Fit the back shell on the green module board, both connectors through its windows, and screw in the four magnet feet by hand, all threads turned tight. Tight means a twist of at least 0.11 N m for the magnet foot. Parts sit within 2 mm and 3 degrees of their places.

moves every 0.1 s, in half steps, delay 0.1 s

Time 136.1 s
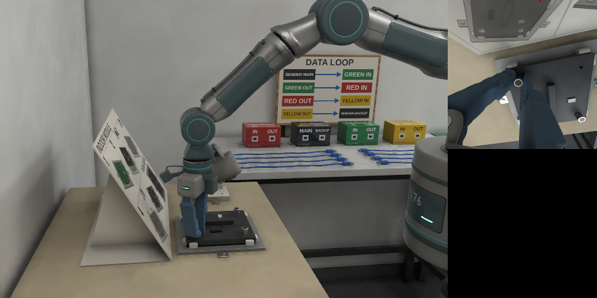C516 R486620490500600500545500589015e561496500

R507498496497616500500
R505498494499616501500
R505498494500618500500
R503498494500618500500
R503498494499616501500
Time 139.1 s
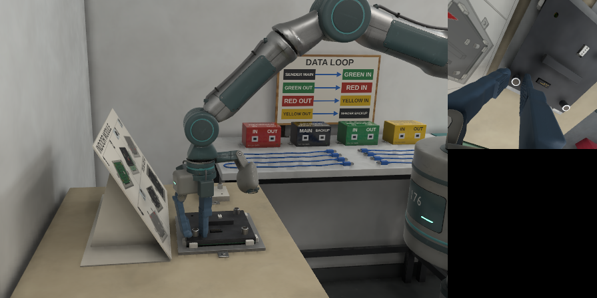C516 R488620489500600500588500547024e562495499

R492498503500384500500
R493498499501392501488
R497498497500430503500
hold
R503498500500496500500
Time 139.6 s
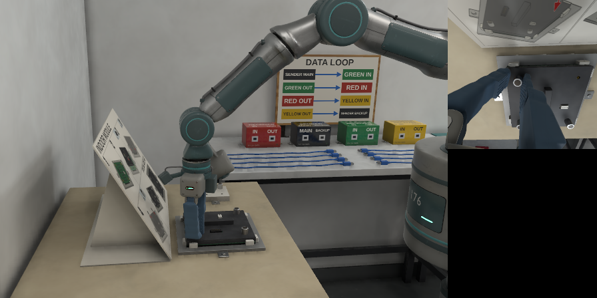C516 R485620490500600500515500599024e561496500

hold
hold
R501498501500502500496
hold
hold
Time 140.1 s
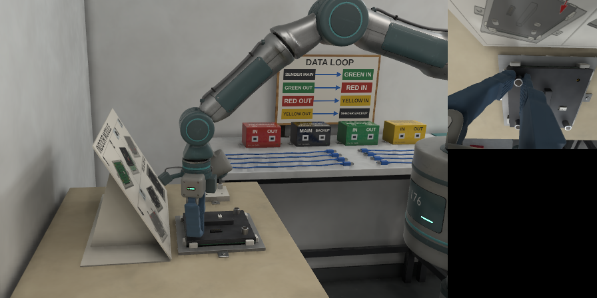C516 R485620490500600501513499599015e561497500

R506498500499548501500
R507498498499594501500
R508498497499616499500
R507498496499618499500
R507498496499616501500
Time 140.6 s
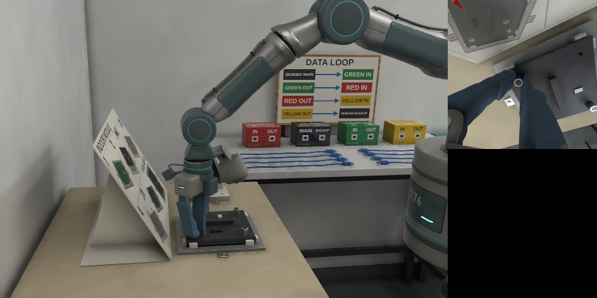C516 R486620490500600501563499578015e561496499

R505498494499616501500
R504498496499616501500
R503498494499616499500
R503498494497618500500
R501498496499618501500
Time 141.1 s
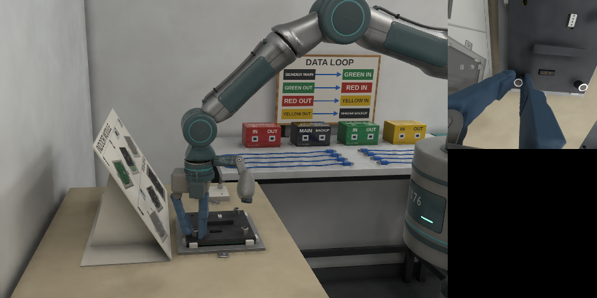C516 R487620488500600501598500483015e561496498

R500498497499616501500
R500498497500616500500
R499498499500616500500
R499498499500618500500
R497498500500618500500
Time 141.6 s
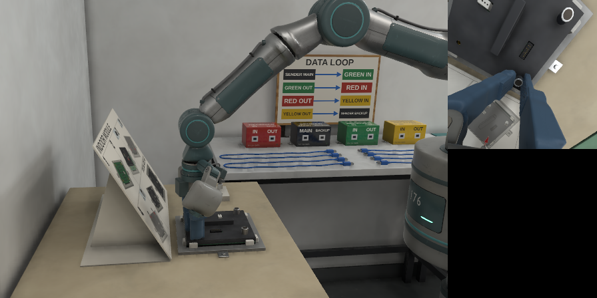C516 R485620486500600500532500405015e561497498

R499498501500608500510
R501498501501568501509
R504498501501526501500
R504498501
R504498501500492500500
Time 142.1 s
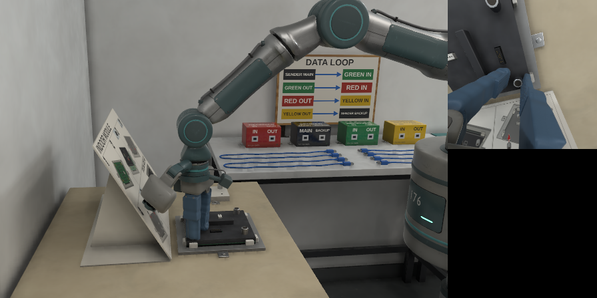C516 R484620486500600500460500408025e561498498

R506498497500452500500
R508498494500408500500
R511498497500386500500
R513498501500382500500
R512498505500382500500
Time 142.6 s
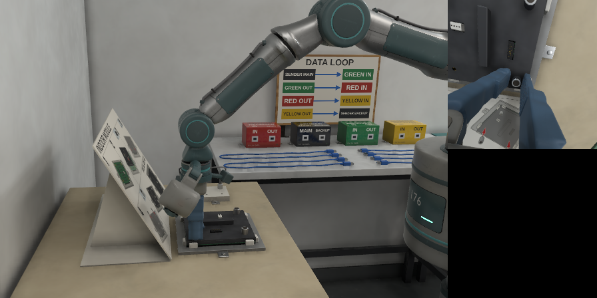C516 R485620486500600500513500401024e561497497

R512498508500382500500
R510498510500384500500
R507498510500384500500
R503498511500384500500
R502498513501384501500
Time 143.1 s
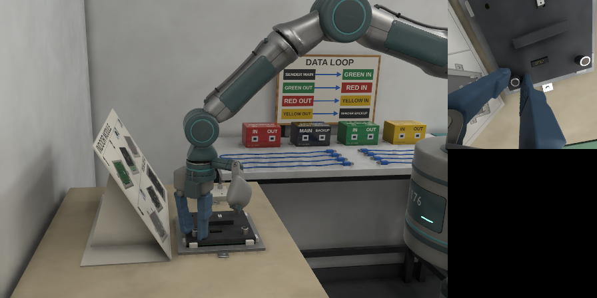C516 R488620487500600499593500464024e562495498

R499498513501384501500
R498498511501382501500
R496498510501382501500
R495498509501384501500
R492498503500384500500
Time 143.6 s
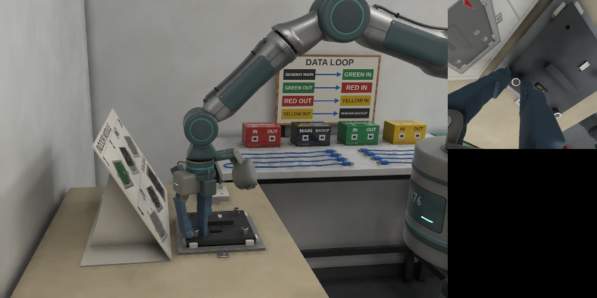C516 R487620490500600500576500565024e561495500

R493498499500392500488
R497498497500430500500
hold
hold
hold
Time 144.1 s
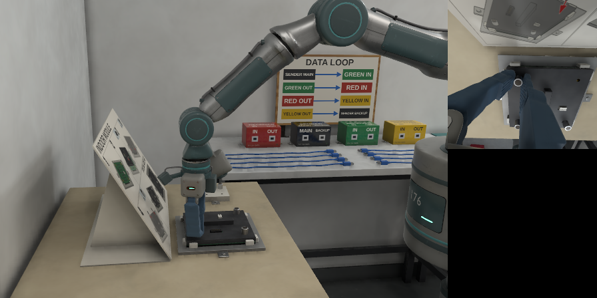C516 R485620490501600500513500599015e561497500

hold
R506498500500548500496
R507498498500594500500
R508498497500616500500
R507498496500616500500
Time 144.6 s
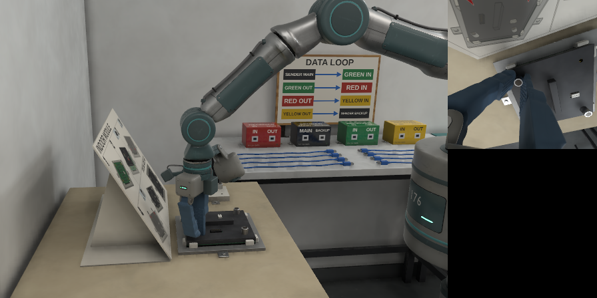C516 R486620490500600501545500589015e561496500

R507498496499616501500
R505498494499616501500
R505498494497618500500
R503498494497618500500
R503498494499616501500
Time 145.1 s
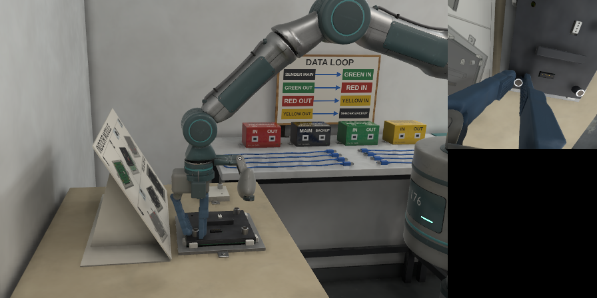C516 R487620488500600500600500492015e561495499

R501498496500616500500
R498498496500616500500
R498498496499616501500
R497498497499618501500
R497498500499618501500
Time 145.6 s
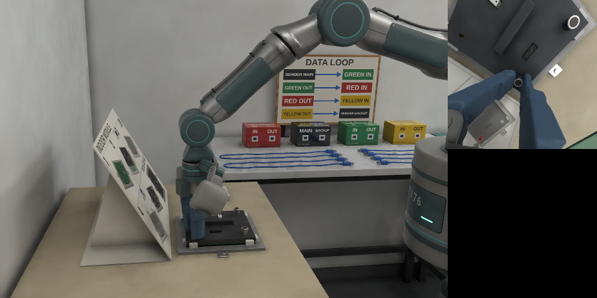C516 R486620487500600500542500409015e561497498

R497498500500616500500
R499498501500608500510
R500498503501570501509
hold
hold
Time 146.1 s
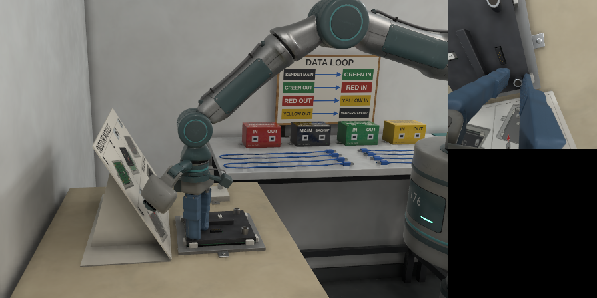C516 R484620486500600500460500409025e561498498

R503498500500492500500
R506498497500452500500
R508498494500408500500
R511498497500386500500
R513498501500382500500
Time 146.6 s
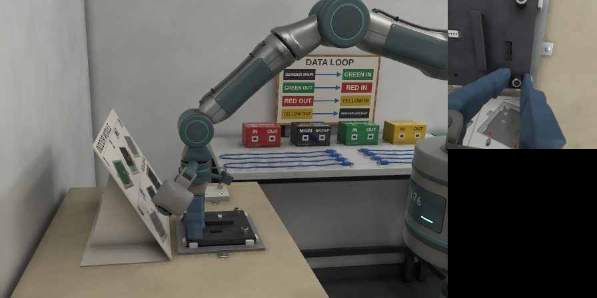C516 R485620486500600500502500400024e561497497

R512498505500382500500
R512498508500384500500
R510498510500384500500
R507498510500384500500
R503498511500384500500
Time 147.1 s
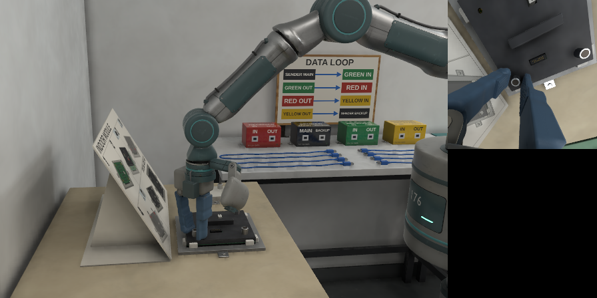C516 R488620487500600500589500454024e562495498

R502498513501382499500
R499498513501382501500
R499498510501384501500
R496498510501384501500
R495498509500384500500
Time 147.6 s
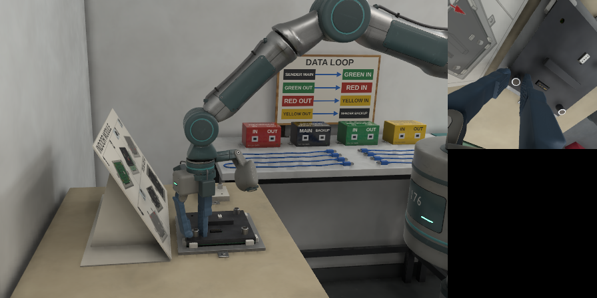C516 R487620490500600500583500556024e561495499

R492498503500384500500
R493498499500390500488
R497498497501430501500
R500498500501474501500
hold
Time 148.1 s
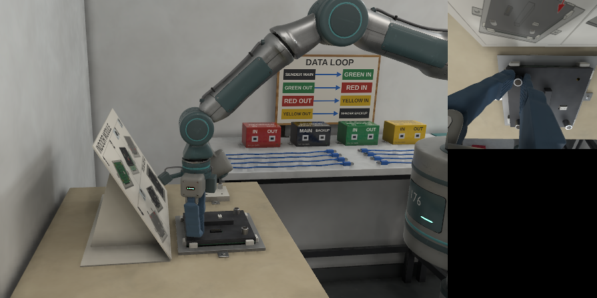C516 R485620490500600501513499599015e561497500

hold
R501498501499502501496
hold
hold
R506498500499548499500
R508498497499596499500
